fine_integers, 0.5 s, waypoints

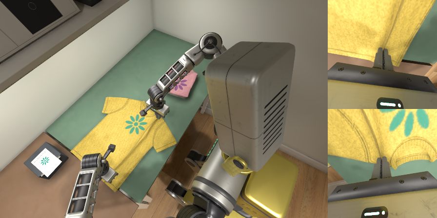R 419 -91 804, 0 0 -100, 100 -2 0, 2. L 423 270 804, 0 0 -100, -100 1 0, 2. Base. Camera 137 228 1595, 31 -41 -86, -81 -58 -2
41886,-9085,80381,-22376,-22032,-36,219,42335,27029,80377,-22090,22323,-41,237,0,0,0

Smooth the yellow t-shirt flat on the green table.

42868,-9176,83269,-22380,-22042,-43,0,43209,27123,83270,-22097,22305,-31,0,-25,3,-1
